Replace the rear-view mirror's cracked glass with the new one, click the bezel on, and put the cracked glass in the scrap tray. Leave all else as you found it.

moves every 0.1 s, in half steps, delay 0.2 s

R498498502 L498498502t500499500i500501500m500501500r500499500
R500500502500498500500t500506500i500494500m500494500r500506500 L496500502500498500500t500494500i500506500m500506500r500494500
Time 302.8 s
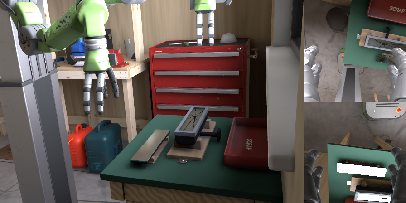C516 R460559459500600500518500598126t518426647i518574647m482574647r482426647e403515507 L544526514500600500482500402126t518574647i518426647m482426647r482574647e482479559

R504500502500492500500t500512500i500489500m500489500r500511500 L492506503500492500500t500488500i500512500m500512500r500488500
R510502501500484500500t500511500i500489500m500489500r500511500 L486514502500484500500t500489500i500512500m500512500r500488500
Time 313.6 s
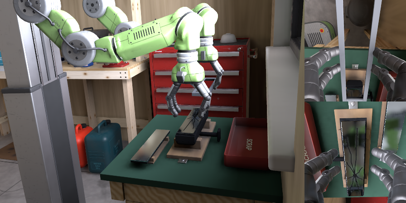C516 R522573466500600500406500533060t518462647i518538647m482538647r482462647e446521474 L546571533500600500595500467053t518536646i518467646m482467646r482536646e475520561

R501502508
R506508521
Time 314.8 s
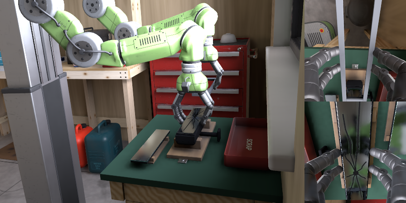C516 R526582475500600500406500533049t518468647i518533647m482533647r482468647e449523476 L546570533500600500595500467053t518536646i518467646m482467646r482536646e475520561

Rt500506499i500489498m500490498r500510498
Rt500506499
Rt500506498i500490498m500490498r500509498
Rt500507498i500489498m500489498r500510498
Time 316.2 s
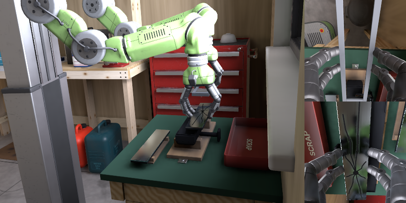C516 R537577470506600498406506533043t518471646i518530646m482530646r482471646e456520475 L546570533500600500595500467053t518536646i518467646m482467646r482536646e475520561

R590526460494500483500t500513496i500480494m500481495r500519495
R571522468494500485500t500512497i500481495m500482496r500518496
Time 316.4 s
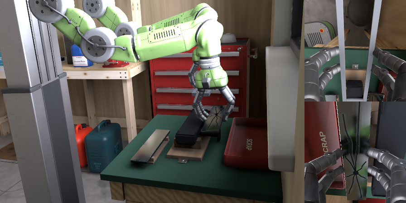C516 R548580466511599496406512533043t518471646i518530646m482530646r482471646e463519473 L546571533500600500595500467053t518536646i518467646m482467646r482536646e475520561

R546514479494500487500i500482495m500483496r500517496
R523506489
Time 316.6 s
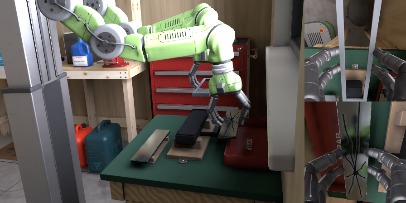C516 R556583462516599495407517533043t518471646i518530646m482530646r482471646e469517472 L546571533500600500595500467053t518536646i518467646m482467646r482536646e475520561

R508502495t500511497i500483496r500516496
Rm500484496
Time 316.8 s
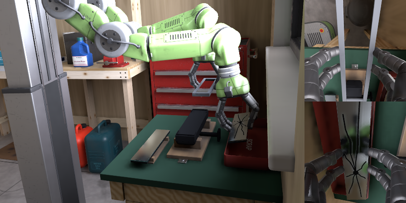C516 R559584460519598493407520532043t518471646i518530646m482530646r482471646e471516472 L546571533500600500595500467053t518536646i518467646m482467646r482536646e475520561

R498498500500500498500t500510497i500484496r500515496
Rm500485496
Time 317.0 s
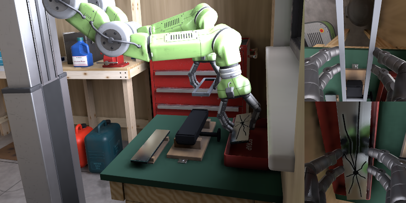C516 R560584460519598493408520532043t518471646i518530646m482530646r482471646e471516472 L546570533500600500595500467053t518536646i518467646m482467646r482536646e475520561

hold
R502502500t500511497i500483496m500484496r500516496
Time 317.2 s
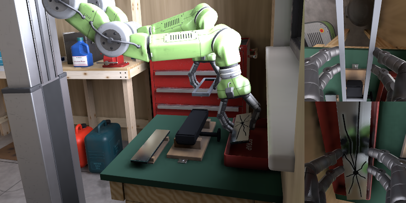C516 R560584460520598493408521532043t518471646i518530646m482530646r482471646e471516472 L546571533500600500595500467053t518536646i518467646m482467646r482536646e475520561

R508508497
R515514494t500512497i500482495m500483495r500517495
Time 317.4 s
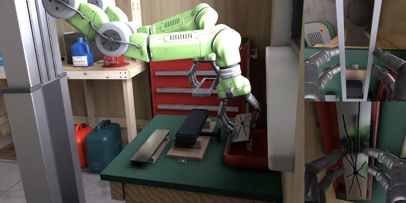C516 R560585460520598493408521532043t518471646i518530646m482530646r482471646e471516472 L546571533500600500595500467053t518536646i518467646m482467646r482536646e475520561

R523518491500502500500
R523522491
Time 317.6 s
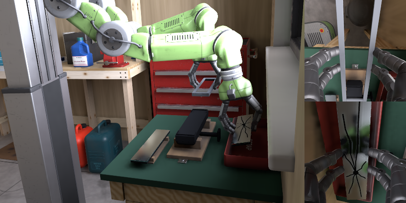C516 R562586459520598493408521532043t518471646i518530646m482530646r482471646e473515471 L546570533500600500595500467053t518536646i518467646m482467646r482536646e475520561

R521524492
R515524494
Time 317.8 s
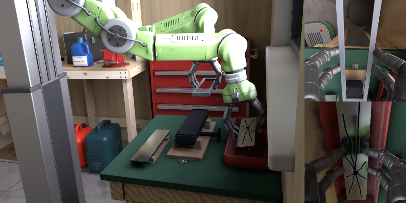C516 R565589458519598493408520533043t518471646i518530646m482530646r482471646e477513471 L546571533500600500595500467053t518536646i518467646m482467646r482536646e475520561

R506518497
R498514500t500506499i500491498m500491498r500509498
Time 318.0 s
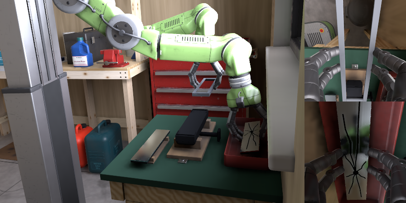C516 R567592457519598493408520533043t518471646i518530646m482530646r482471646e481510470 L546571533500600500595500467053t518536646i518467646m482467646r482536646e475520561

R498506502t500501500i500499500m500499500r500501500
Rt500499500i500501500m500501500r500499500
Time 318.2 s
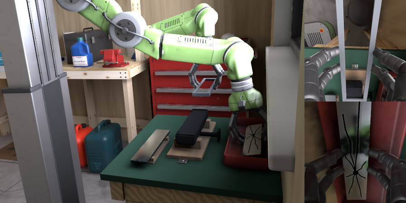C516 R568594457519598493408521533043t518471646i518530646m482530646r482471646e481510470 L546571533500600500595500467053t518536646i518467646m482467646r482536646e475520561

R496502502t500499500i500502500m500502500r500498500
Rt500498500i500502500m500502500r500498500
